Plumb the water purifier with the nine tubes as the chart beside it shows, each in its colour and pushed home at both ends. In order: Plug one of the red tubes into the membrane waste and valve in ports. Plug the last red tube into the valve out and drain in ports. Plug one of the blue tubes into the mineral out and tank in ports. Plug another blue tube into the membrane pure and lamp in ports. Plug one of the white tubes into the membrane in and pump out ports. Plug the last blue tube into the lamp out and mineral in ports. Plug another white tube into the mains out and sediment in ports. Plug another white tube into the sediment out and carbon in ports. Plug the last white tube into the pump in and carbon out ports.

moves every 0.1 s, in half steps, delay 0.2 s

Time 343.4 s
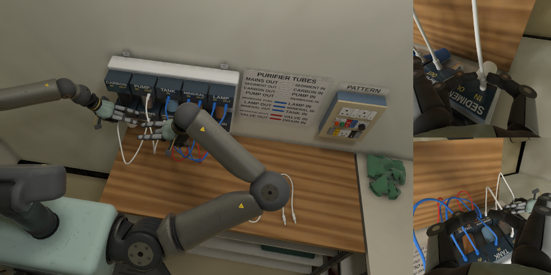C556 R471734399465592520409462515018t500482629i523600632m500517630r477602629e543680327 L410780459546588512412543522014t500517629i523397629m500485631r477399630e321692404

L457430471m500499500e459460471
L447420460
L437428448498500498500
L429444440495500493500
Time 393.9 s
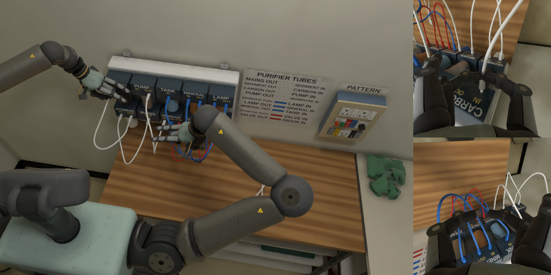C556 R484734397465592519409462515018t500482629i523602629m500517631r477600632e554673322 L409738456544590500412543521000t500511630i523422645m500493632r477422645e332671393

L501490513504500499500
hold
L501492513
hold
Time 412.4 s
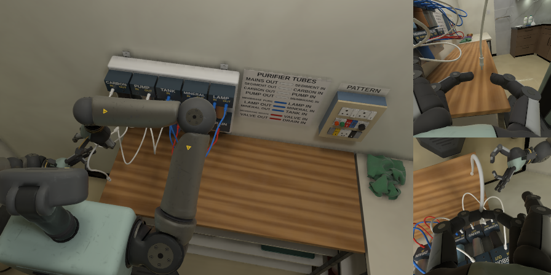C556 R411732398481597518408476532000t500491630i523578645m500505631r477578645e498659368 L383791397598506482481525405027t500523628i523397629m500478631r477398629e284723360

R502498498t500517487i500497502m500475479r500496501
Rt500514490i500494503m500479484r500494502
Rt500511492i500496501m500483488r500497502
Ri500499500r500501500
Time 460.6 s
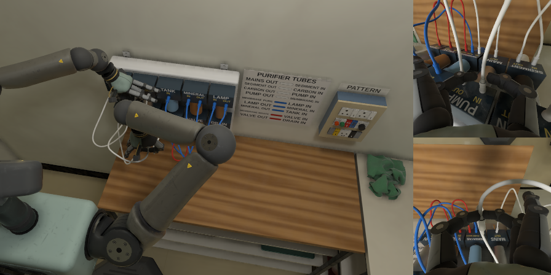C556 R452750400502600509400501508000t500489628i523579645m500507630r477579645e509664351 L436739454544590501412543522014t500517629i523399630m500484631r477398630e344667401

L460428477
L449416471m500499500
R487486503e485486503 L432434463500500498500
R477474514e469468504 L415468458499498494500
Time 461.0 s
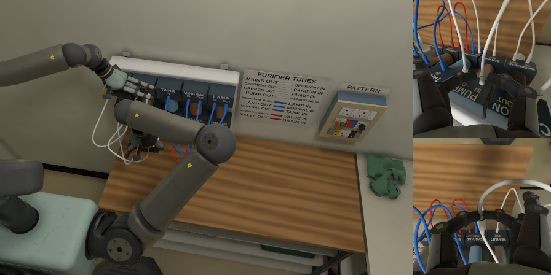C556 R452750400502600508400501508000t500489628i523579645m500507630r477579645e509664351 L431730451544590501412543522017t500518629i523399631m500484631r477398630e338662398

R462462525e457464511 L403500457498498491500
R452452533500502500500e448460514 L400524461498498489500e381520483
R451450539e438456512 L402536461498498489500
R453454539500502500500e437464516 L405538458498498489500
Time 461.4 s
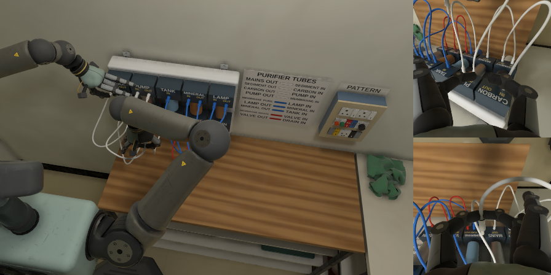C556 R448745403502600509400501508000t500489628i523579645m500507630r477579645e503658352 L414722443548588502414547521018t500518629i523399631m500483631r477398630e317659393

R451460539e437478526 L407538456496498489500
R448468542502502500500e438486532 L409538458496498489500
R445484546502504500500e437494538 L408538460498498491500
R443500545e438504542 L408538460498498491500
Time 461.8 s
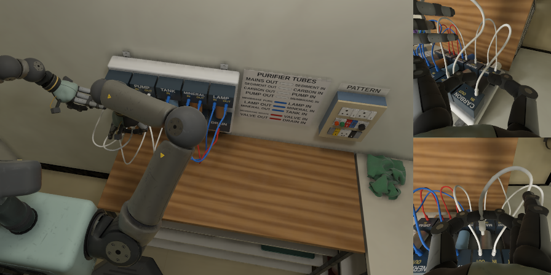C556 R437735412502600508400501510000t500489628i523579645m500507630r477579645e490650355 L393730434556583502418554518018t500518629i523399631m500483631r477398630e290667386

R447516546500502502500e442514545 L406538460498498491500
R453528547 L409538458498498491500
R465530552502502500500 L411538457498498489500
R475526560502502500500 L411538459498496489500
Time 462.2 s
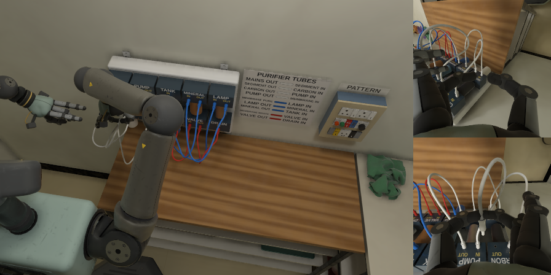C556 R424735423501600508401500512000t500489628i523579645m500507630r477579645e476651364 L372739425562578502422561516018t500518629i523399631m500483631r477398630e269680374

R490520565 L409538458498496491500
R502514570 L411538459498498491500
R509506557 L427530466497498493500
R508502539 L450520477
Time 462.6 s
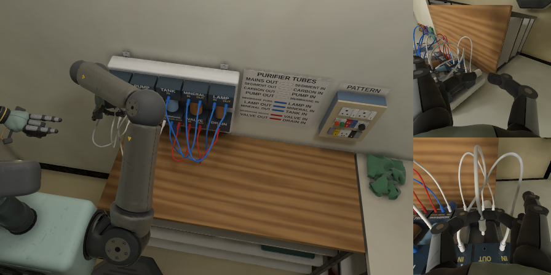C556 R418741437501600508401500513000t500489628i523579645m500507630r477579645e465656372 L352748416569573502428568513018t500518629i523399631m500483631r477398630e254701356

R508500520 L474510486500500500500
R507500506 L491504494500500500500
hold
hold
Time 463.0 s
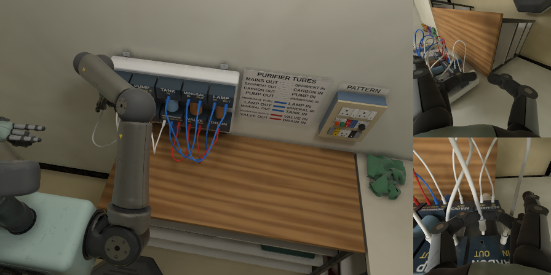C556 R419742447501600508401500513000t500489628i523579645m500507630r477579645e459659376 L340754411572570502430571512018t500518629i523399631m500483631r477398630e250714345

hold
hold
R501498496500502500500
R503498495 L505496497
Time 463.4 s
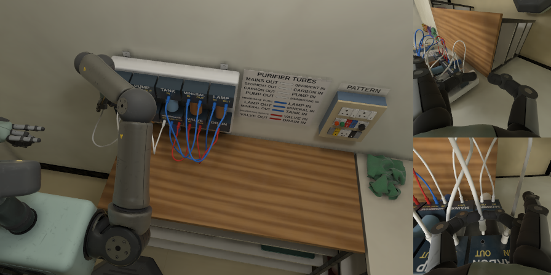C556 R419742447501600509401500513000t500489628i523579645m500507630r477579645e459660376 L340754411572570502430571512018t500518629i523399631m500483631r477398630e250714344

R505498495 L507496497
hold
hold
hold
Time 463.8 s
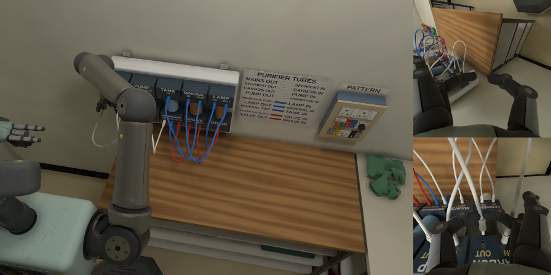C556 R419742447501600508401500514000t500489628i523579645m500507630r477579645e459659376 L340754411571570502430571512018t500518629i523399631m500483631r477398630e250714345

R506494509
R510490520
R508492518
R505498513
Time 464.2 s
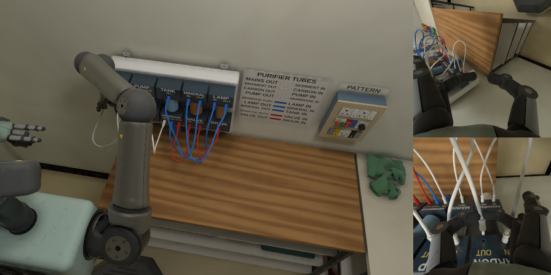C556 R420741448501600508401500514000t500489628i523579645m500507630r477579645e459660376 L340754411571570502430571512018t500518629i523399631m500483631r477398630e250714345

R506502509
R505502507 L503498496
R502494509502496498500
R501488513502492498500
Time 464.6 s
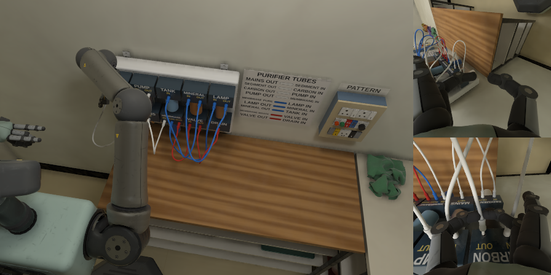C556 R421741452501600508401500514001t500489628i523579645m500507630r477579645e456661378 L340754411571570502430571512018t500518629i523399631m500483631r477398630e250714345

R503490517500494500500
R504494521
R505498526
R505500517
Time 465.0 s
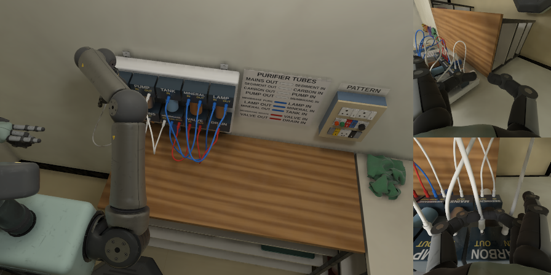C556 R420740452501600508400501510001t500489628i523579645m500507630r477579645e453661378 L340753410571570503430571512018t500518629i523399631m500483631r477398630e250713345

hold
R504494509
hold
hold
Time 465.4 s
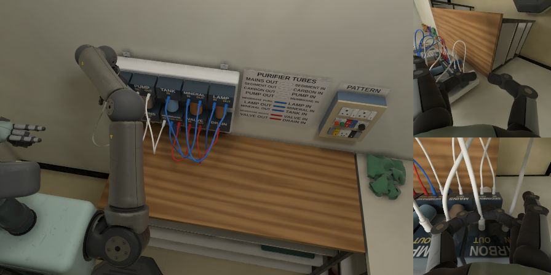C556 R421739455501600508401501510001t500489628i523579645m500507630r477579645e451662379 L340754411571570502430571512018t500518629i523399631m500483631r477398630e250713345

hold
hold
R505502513
R507506518
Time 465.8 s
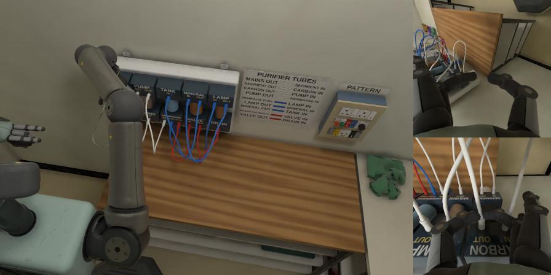C556 R421739455501600508401501510001t500489628i523579645m500507630r477579645e451662379 L340753411571570502430571512018t500518629i523399631m500483631r477398630e250713345

R506504522
R507502524
R506496522
R507492524
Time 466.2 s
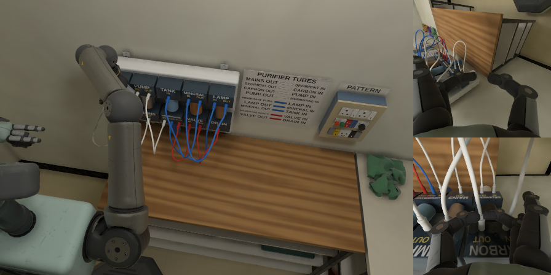C556 R421740456501600508401501510000t500489627i523579645m500507629r477579645e450664380 L340753411571570503430571512018t500518629i523399631m500483631r477398630e250713345

R509490526
R508488528
hold
R509492524
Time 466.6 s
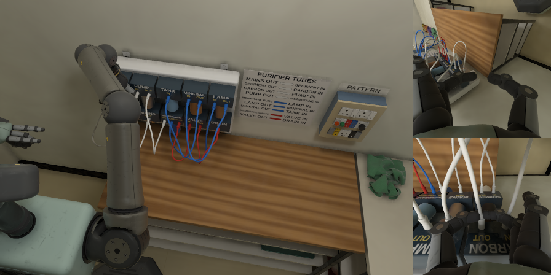C556 R421739456501600508401500510001t500489628i523579645m500507630r477579645e448664380 L340753410571570503430571512018t500518629i523399631m500483631r477398630e250713345

R507498508
R504504493
R504504491
hold
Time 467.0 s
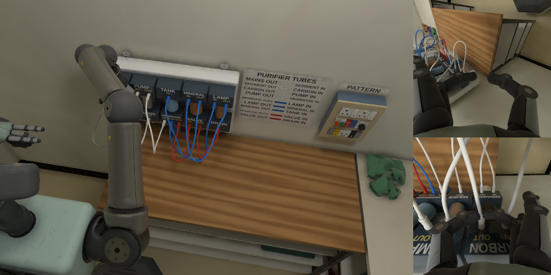C556 R421739456501600509401500510001t500489628i523579645m500507630r477579645e450663379 L340753411572570503430571512018t500518629i523399631m500483631r477398630e250713345

R502498492
hold
R501498494500498500500
hold
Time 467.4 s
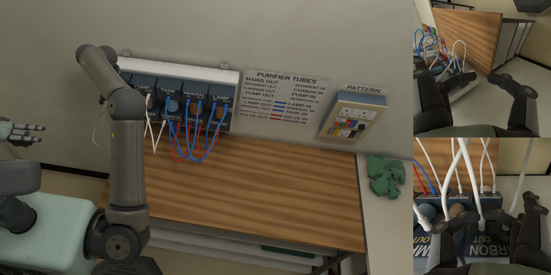C556 R421740456501600509400501510000t500489627i523579645m500507629r477579645e452662379 L340754412571570502430571512018t500518629i523399631m500483631r477398630e250713345

Rt500519487i500501499m500471476r500501499
Rt500514492i500507496m500478484r500506496
Rt500503498i500516490m500493495r500513492
Rt500496501i500518488m500506501r500517490
Rt500495501i500516489m500507501r500516489
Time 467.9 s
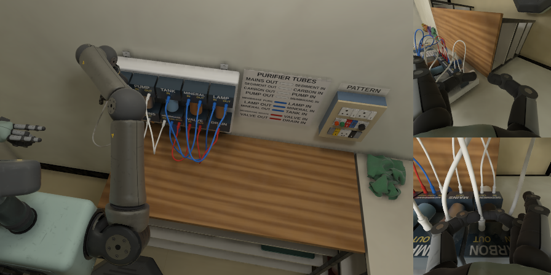C556 R421740456502600509400501509000t500489627i523581644m500507629r477581644e452662379 L340754411571570502430571512018t500518629i523399631m500483631r477398630e250714345

Rt500495501i500510492m500507501r500512491
hold
Rt500499500
R501496496t500499500
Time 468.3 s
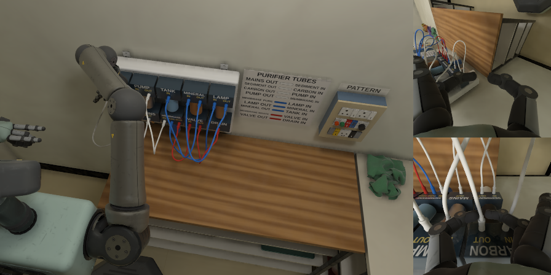C556 R421740455502600509400501509011t500485629i523600631m500513630r477599632e452662378 L340754411571570502430571512018t500518629i523399631m500483631r477398630e250714345

R500474490t500498500m500505500
R500448482m500505501
R498424473m500502500
R500414461m500499500
